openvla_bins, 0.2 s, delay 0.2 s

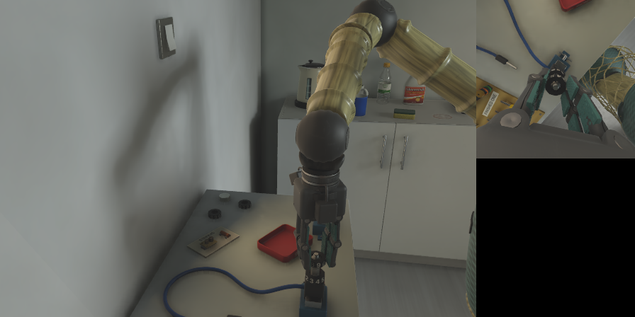R 146 175 747, 3 92 39, 99 -8 10, 33. Camera 1391, -3 -92 -39

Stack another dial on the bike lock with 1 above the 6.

128 137 131 128 128 128 0
